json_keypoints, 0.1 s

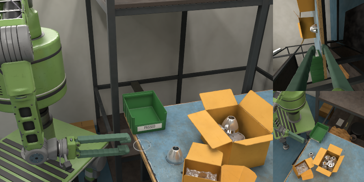R 23 -521 25, 71 -69 -15, -12 9 -99, 30. Camera -699 -991 729, 76 44 -48, 49 -87 -1
{"arm": {"points": [-62.6, -438.0, 42.9, 25.6, -522.8, 49.6, 19.5, -518.5, 0.4]}}

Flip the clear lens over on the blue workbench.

{"arm": {"points": [-63.0, -437.4, 38.5, 24.6, -522.7, 46.8, 19.6, -518.0, -2.5]}}
